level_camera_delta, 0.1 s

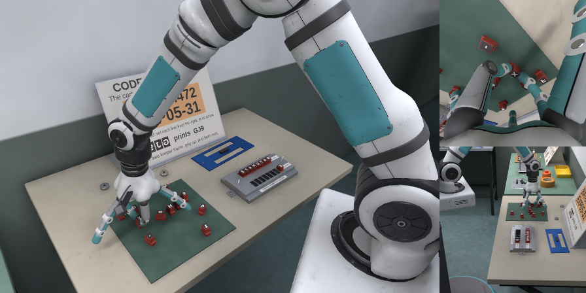R -164 577 543, 0 100 0, -50 0 87, 85, tips 0 -17 147, 112 -36 129, 11 14 148, -69 95 129, -112 -36 129. Camera 604, 3 55 84, 100 -6 0

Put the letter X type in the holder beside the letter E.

R502476501500500500498t500501500i500500500m500499499r500500500l500500500
